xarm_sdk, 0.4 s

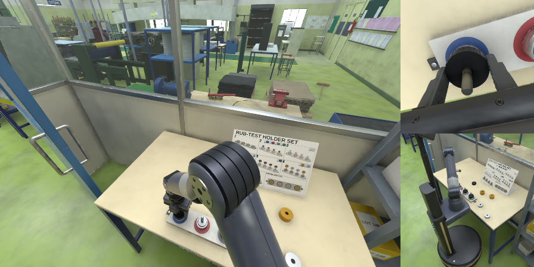R 288 393 57, -1 0 -100, 2 -100 0, 56. Base. Camera 22 187 753, 74 29 -61, 37 -93 0
arm.set_servo_cartesian([287.5, 393.3, 57.0, -179.9, 0.3, 1.3])
arm.set_gripper_position(435)
base.move(0.0, 0.0, 0.0)

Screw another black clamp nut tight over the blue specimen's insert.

arm.set_servo_cartesian([286.5, 392.5, 56.3, -180.6, 0.0, -49.1])
arm.set_gripper_position(362)
